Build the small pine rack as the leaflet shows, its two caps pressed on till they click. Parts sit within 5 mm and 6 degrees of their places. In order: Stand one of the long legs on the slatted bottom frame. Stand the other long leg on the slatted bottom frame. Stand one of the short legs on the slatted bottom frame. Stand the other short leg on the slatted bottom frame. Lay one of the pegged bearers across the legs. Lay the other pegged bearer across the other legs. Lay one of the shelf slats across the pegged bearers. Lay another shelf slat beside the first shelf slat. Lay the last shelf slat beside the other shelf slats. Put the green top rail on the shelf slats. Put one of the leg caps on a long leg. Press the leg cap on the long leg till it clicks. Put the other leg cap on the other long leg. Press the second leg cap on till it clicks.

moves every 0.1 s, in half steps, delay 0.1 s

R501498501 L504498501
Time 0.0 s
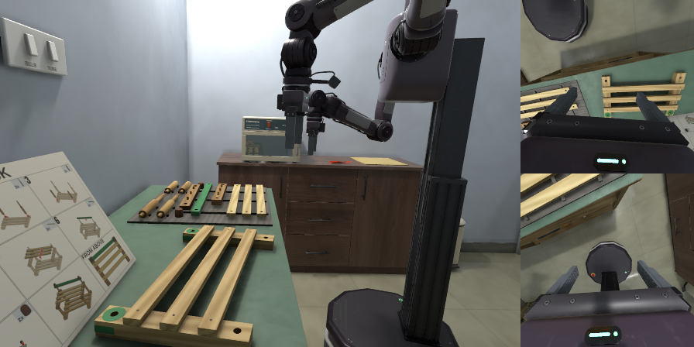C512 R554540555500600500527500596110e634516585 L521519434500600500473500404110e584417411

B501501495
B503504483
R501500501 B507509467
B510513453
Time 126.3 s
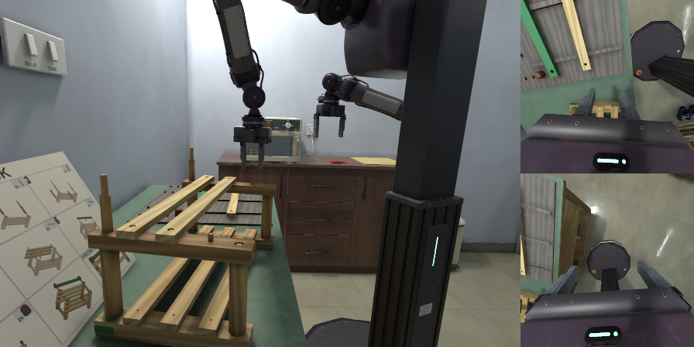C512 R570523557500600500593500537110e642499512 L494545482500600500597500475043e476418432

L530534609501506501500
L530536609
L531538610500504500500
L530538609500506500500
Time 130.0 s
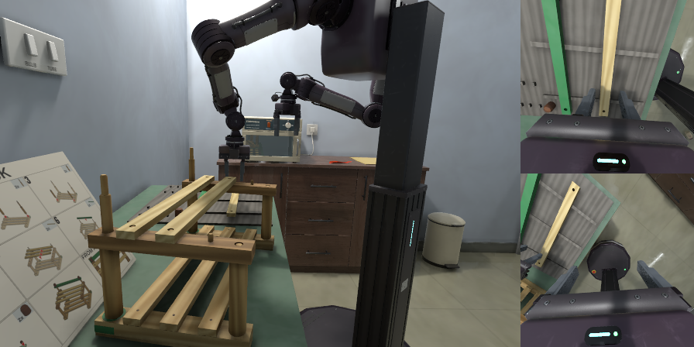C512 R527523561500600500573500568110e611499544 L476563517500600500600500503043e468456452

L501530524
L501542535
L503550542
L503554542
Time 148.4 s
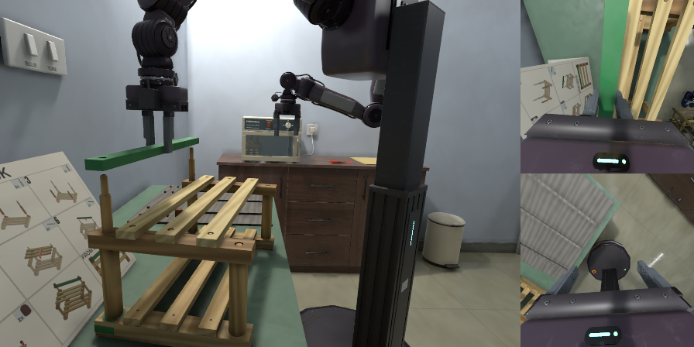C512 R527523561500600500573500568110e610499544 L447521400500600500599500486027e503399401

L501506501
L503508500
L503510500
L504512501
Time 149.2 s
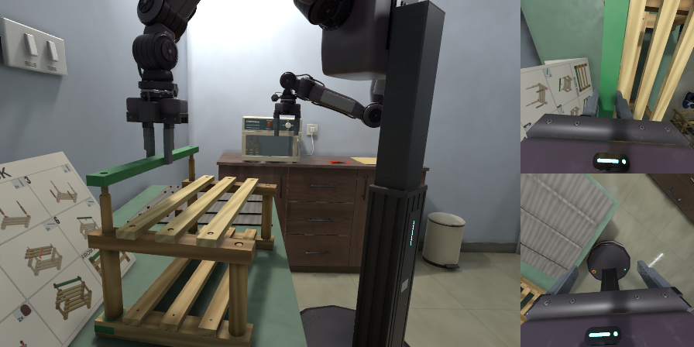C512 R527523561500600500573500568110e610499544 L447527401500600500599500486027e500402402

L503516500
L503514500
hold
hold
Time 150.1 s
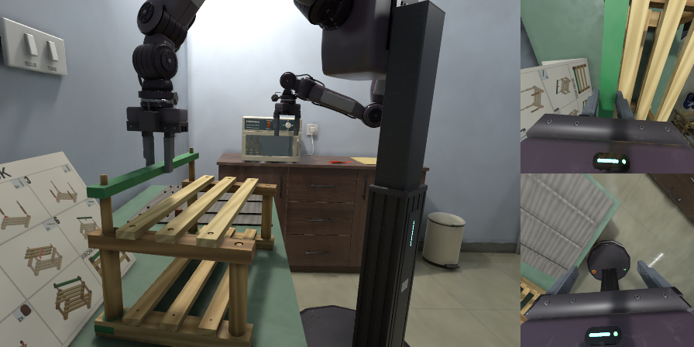C512 R527523561500600500573500568110e610499544 L447532401500600500599500486037e497404402

hold
L504492501
L504484501
L504474499
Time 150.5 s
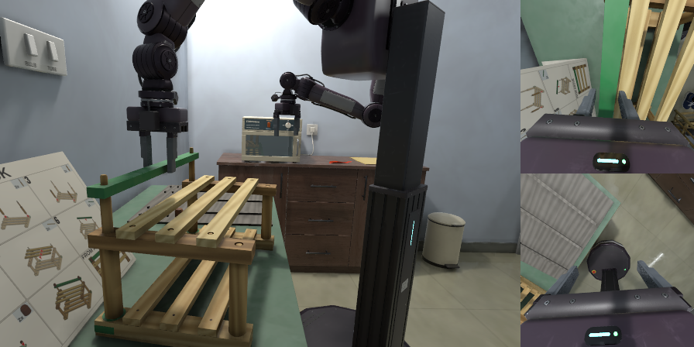C512 R527523561500600500573500568110e610499544 L447531401500600500599500486041e497404402

L503466500
L497460508500498500500e513490496
L487454518500494500500e510496496
L476460535500490500500
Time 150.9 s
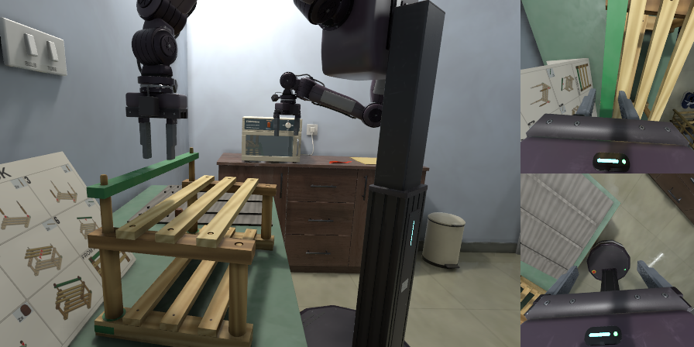C512 R527523561500600500573500568110e610499544 L446524402500600500599500487041e500401402

L465472552500486500500
L456490572500480500500
L451506586500474500500
L453524595500472500500
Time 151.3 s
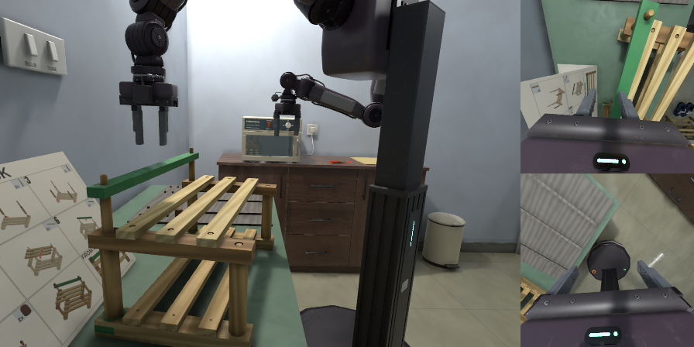C512 R527523561500600500573500568110e610499544 L437519415500600500600500500041e498403403

L459540598500474500500
L469554596500476500500
L479564595500476500500
L484568595500476503500
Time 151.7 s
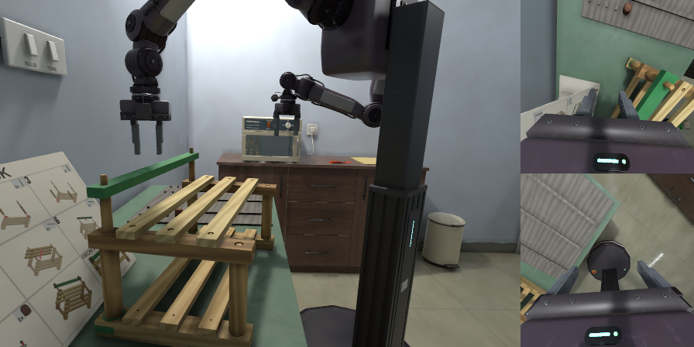C512 R527523561500600500573500568110e610499544 L428529436501600500598499520041e485415409

L490570595500476503500
L499572595500476500500
L506572593500476500500
L513566595499476501500
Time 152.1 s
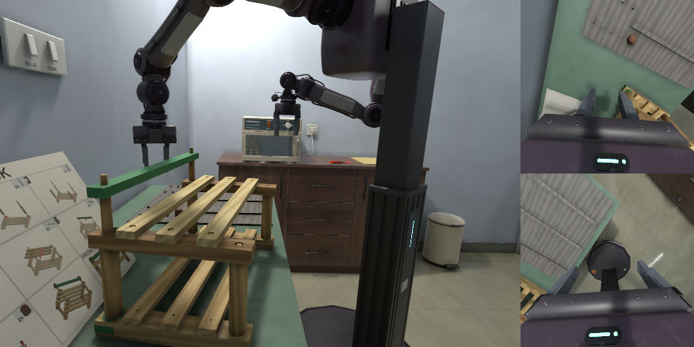C512 R527523561500600500573500568110e611499544 L426544455501600500593499536041e475430419

L518560595500476503500
L521550589501478501500e479550561
L523540579500480500500
L521526566500484503500
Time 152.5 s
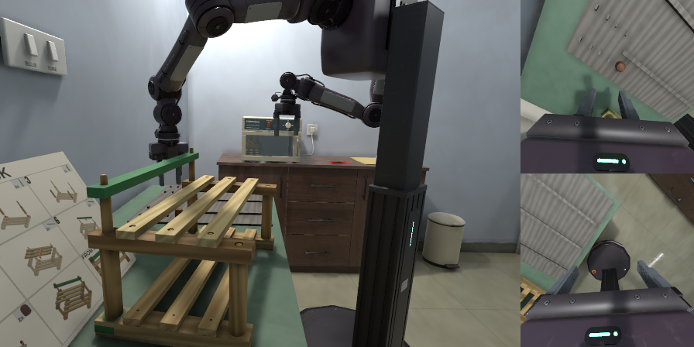C512 R527523561500600500573500568110e611499544 L430559478501600500584499554041e470443432

L520518548500488503500
L511508525
hold
L501498499500500500500
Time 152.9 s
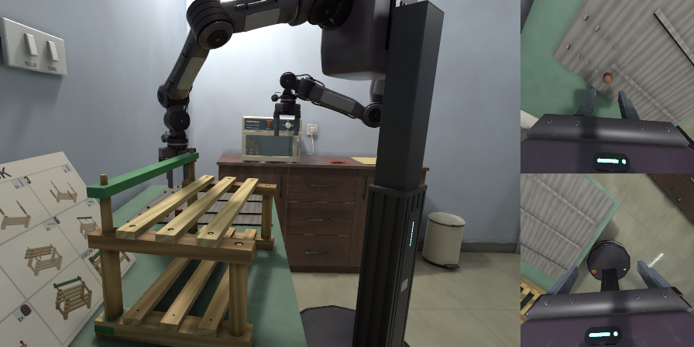C512 R527523561500600500573500568110e611499544 L432563487500600500580500560041e468448439

hold
hold
hold
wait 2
L503496500
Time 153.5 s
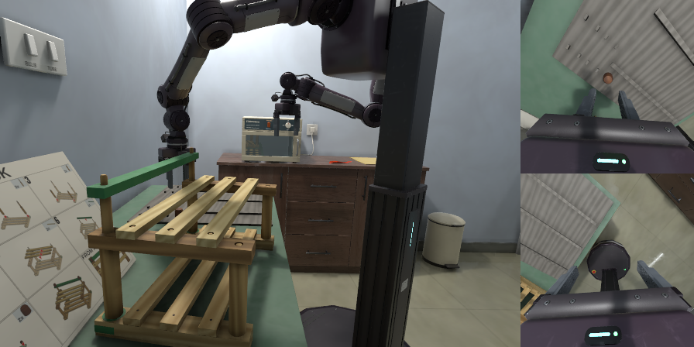C512 R527523561500600500573500568110e611499544 L432562486500600500580500560041e468448439

hold
L501498501
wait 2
L503506500
L504520501
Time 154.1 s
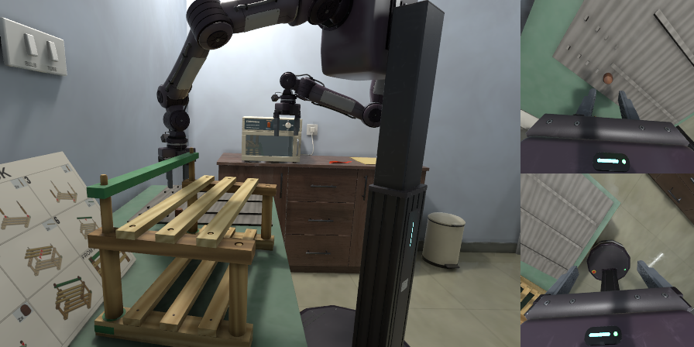C512 R527523561500600500573500568110e611499544 L432563487500600500580500560041e468448439

L504538501
L503554500
L501562501
L503564503
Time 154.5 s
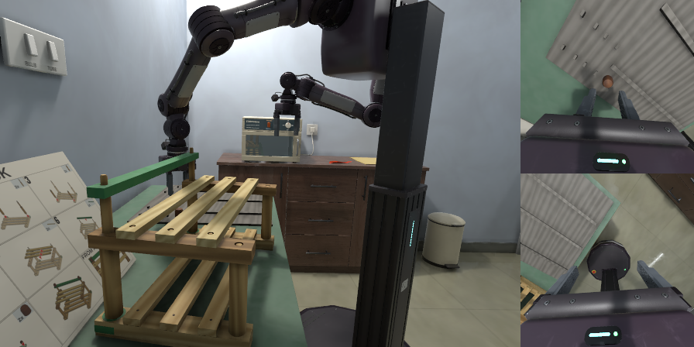C512 R527523561500600500573500568110e611499544 L432569487500600500580500560041e469453443

L503554500
L503542500
L503530500
L503518500
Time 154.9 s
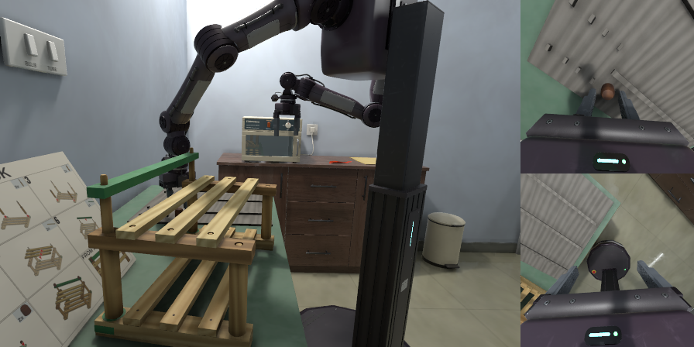C512 R527523561500600500573500568110e611499544 L432583487500600500580500560041e471461451

L501506499
L503500500
hold
hold
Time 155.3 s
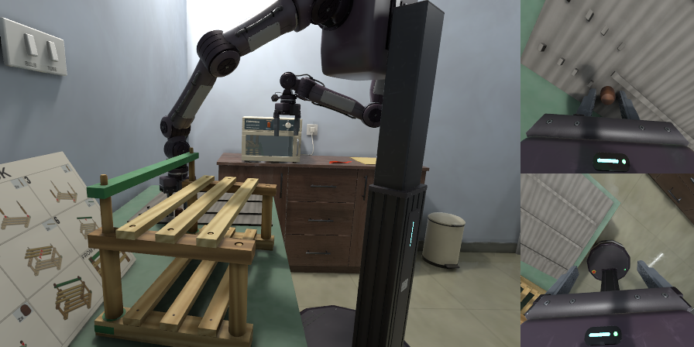C512 R527523561500600500573500568110e611499544 L432586487500600500580500560041e471463453

L503496500500500500460
hold
hold
hold
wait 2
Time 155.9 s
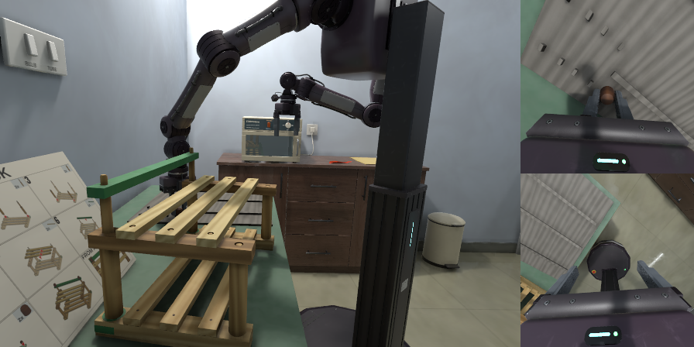C512 R527523561500600500573500568110e611499544 L432586487500600500580500560027e471463453

hold
L503492500
L503484500
L503474500
L503464497
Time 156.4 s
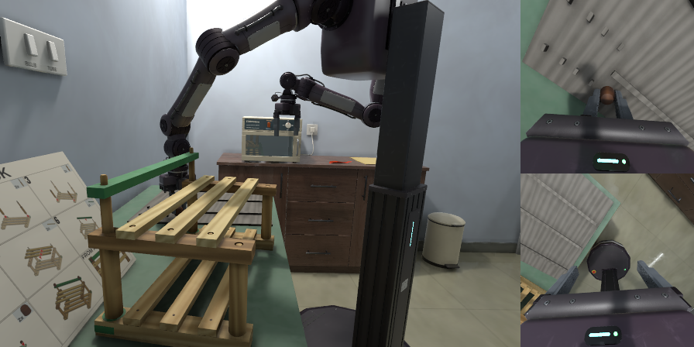C512 R527523561500600500573500568110e611499544 L432584487500600500580500560026e471462452

L500454489
L496448476
L492446458
L486446438
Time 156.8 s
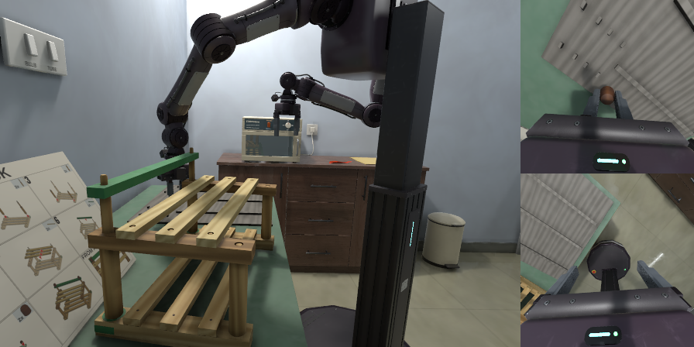C512 R527523561500600500573500568110e611499544 L431574484500600500580500560026e469455445

L482444419
L480442407
L482440400
L486438395
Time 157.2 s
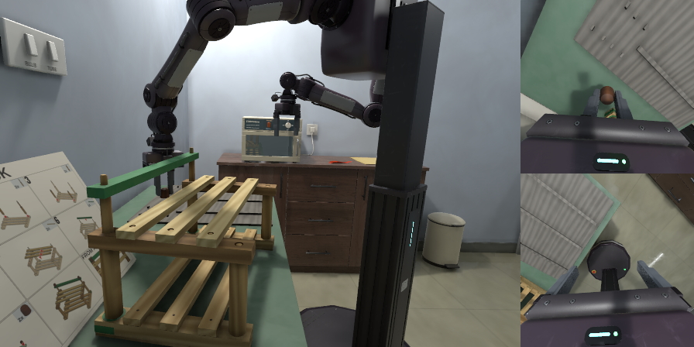C512 R527523561500600500573500568110e611499544 L426562465500600500580500560026e470445432

L489436395
L493434397
L496434397
L500434395
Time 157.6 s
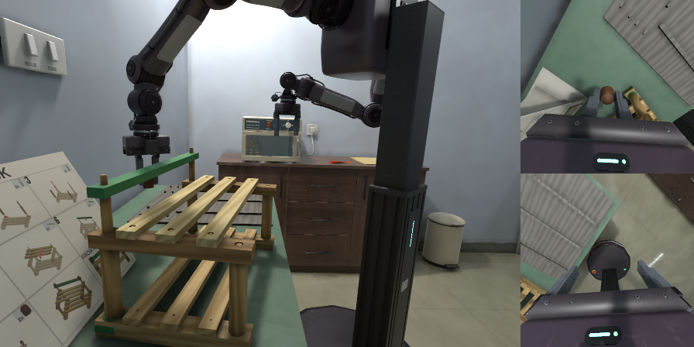C512 R527523561500600500573500568110e611499544 L423548442500600500580500560026e475431419

L503436395
L506436395
L510438394
L513440394e533460476
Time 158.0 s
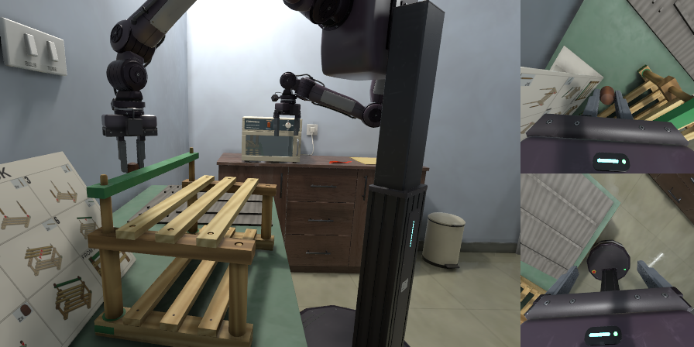C512 R527523561500600500573500568110e611499544 L423536422500600500580500560026e482419412

L517442393
L523446393
L528450390
L528454390
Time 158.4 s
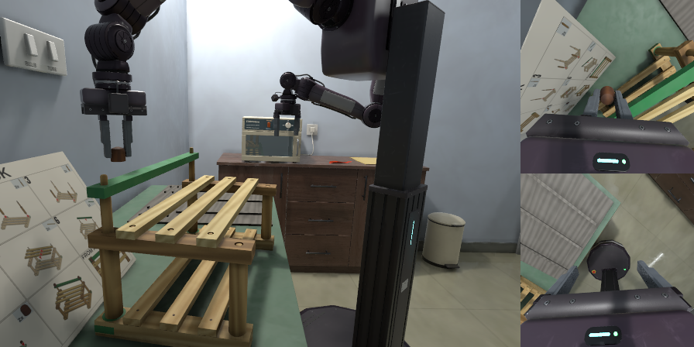C512 R527523561500600500573500568110e610499544 L427523395500600500580500560026e489409407

L534462390
L540472390
L540484398e506510492
L537494412e504520490
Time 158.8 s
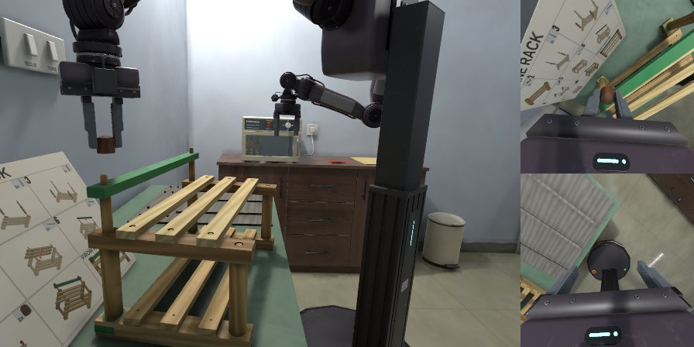C512 R527523561500600500573500568110e610499544 L435516371500600500580500560026e492404406

L533506434
L525512452
L516514473
L507514490
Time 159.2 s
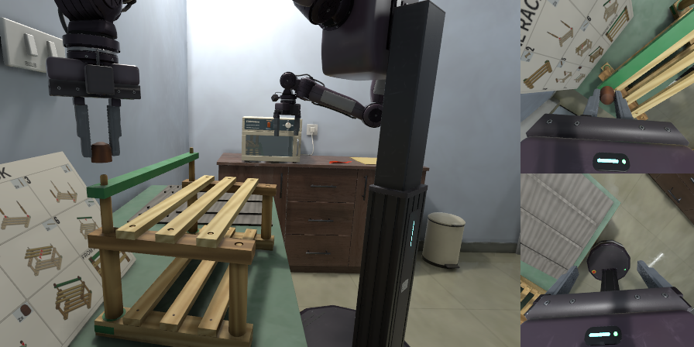C512 R527523561500600500573500568110e610499544 L440517357500600500580500560026e493408404

L504508499
hold
hold
L504498499
hold
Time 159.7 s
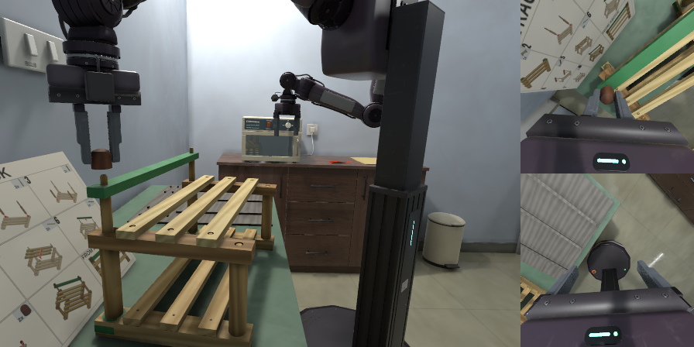C512 R527523561500600500573500568110e610499544 L440519356500600500580500560026e493410404

hold
L503502503
L504504501
L504506501
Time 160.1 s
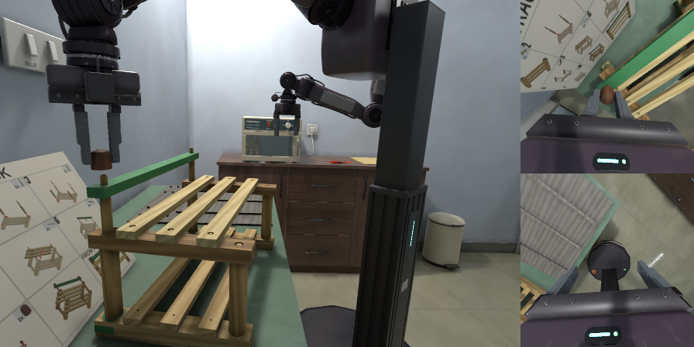C512 R527523561500600500573500568110e610499544 L441520356500600500580500560026e493410404

L504506501
L504512501
L503516500
L503518500
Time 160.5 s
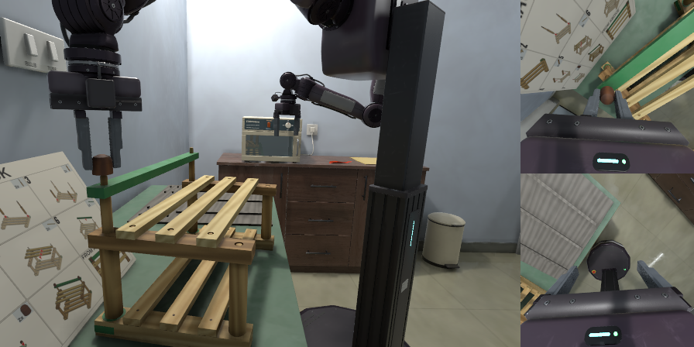C512 R527523561500600500573500568110e610499544 L441522356500600500580500560026e492411404

L503518500
hold
L504502501
hold
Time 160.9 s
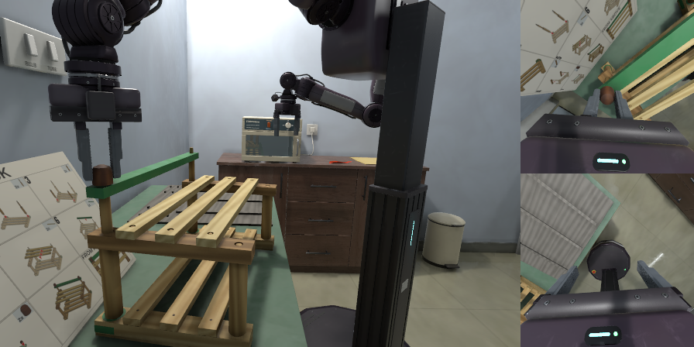C512 R527523561500600500573500568110e610499544 L441525356500600500580500560026e491414404

hold
L503498500
hold
hold
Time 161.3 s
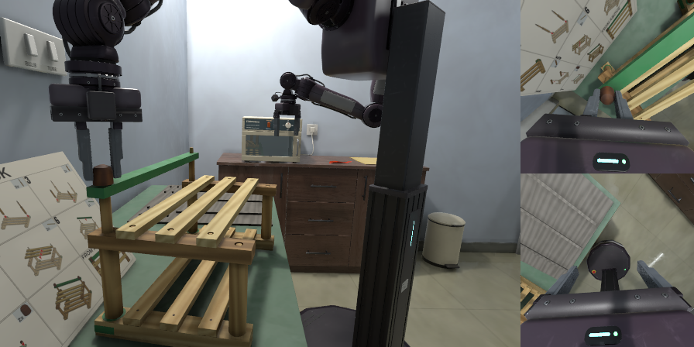C512 R527523561500600500573500568110e610499544 L441525356500600500580500560026e491414404

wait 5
L503498500500500500510
hold
hold
hold
hold
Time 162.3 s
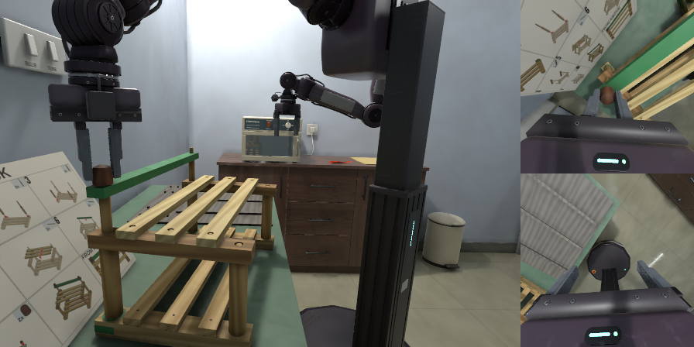C512 R527523561500600500573500568110e610499544 L441525356500600500580500560026e491414404

hold
hold
L504492501
L504486501
L504474501
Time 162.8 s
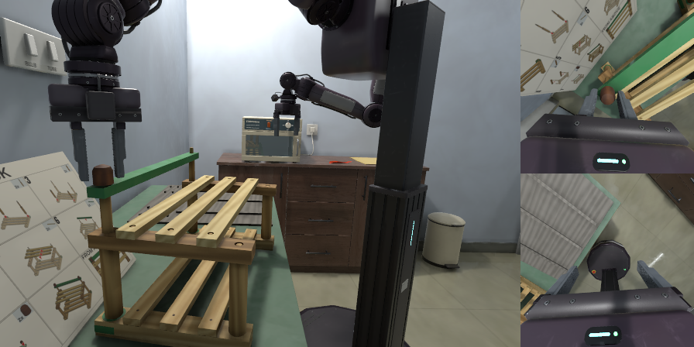C512 R527523561500600500573500568110e610499544 L441525356500600500580500560036e491414404

L504462501
L504468501
L504484501
hold
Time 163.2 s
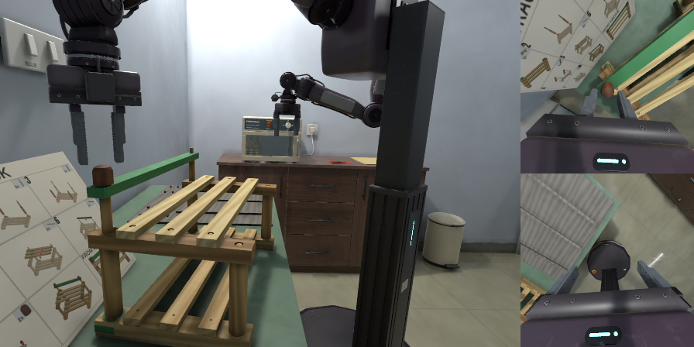C512 R527523561500600500573500568110e610499544 L441519356500600500580500560036e493409404

L501498499500500500464
hold
hold
L504498501
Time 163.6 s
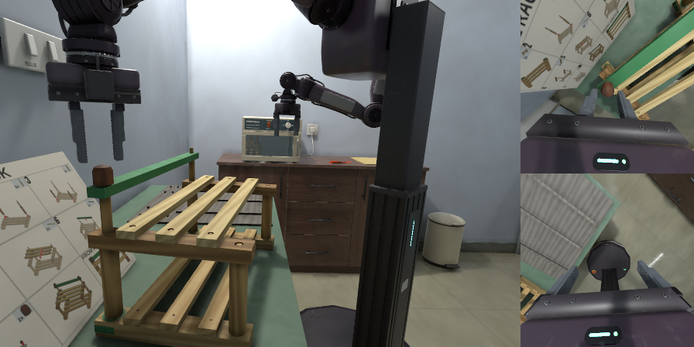C512 R527523561500600500573500568110e610499544 L441519356500600500580500560036e493409404

hold
hold
hold
L503500500
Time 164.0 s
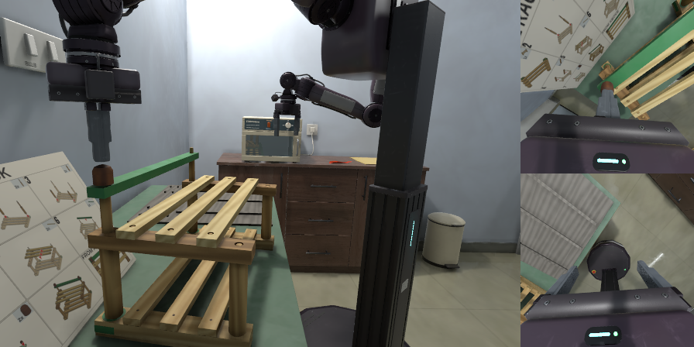C512 R527523561500600500573500568110e610499544 L441519356500600500580500560000e493409404

L504504501
L504508501
L504512501
L503514500
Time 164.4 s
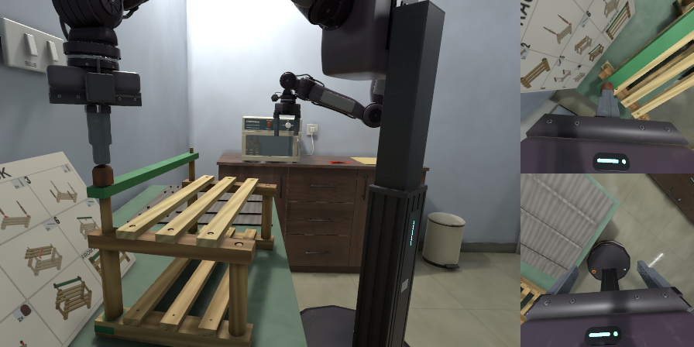C512 R527523561500600500573500568110e610499544 L441520356500600500580500560000e493410404

L503520503
L503522503
hold
hold
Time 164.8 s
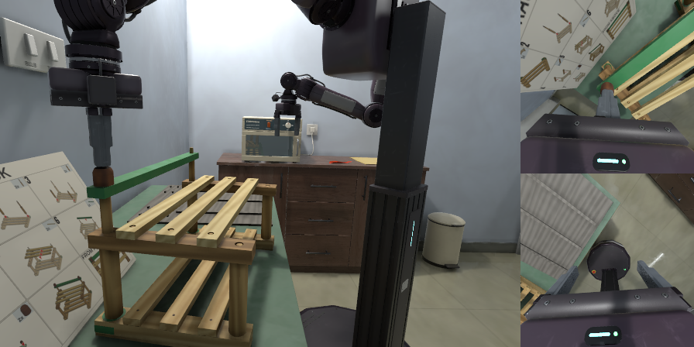C512 R527523561500600500574500568110e610499544 L441520356500600499580501560000e492411404

hold
hold
L503514506
L503508506
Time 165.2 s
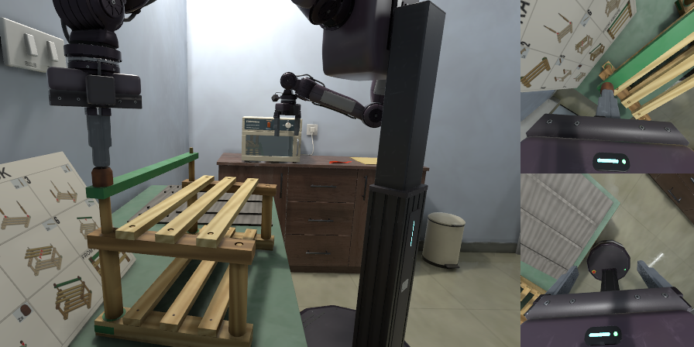C512 R527523561500600500573500568110e610499545 L441520356500600499580501560000e492412404

L503494508501498499500
L501478518500496500540
L500464537500488500540
L500460562500482500540
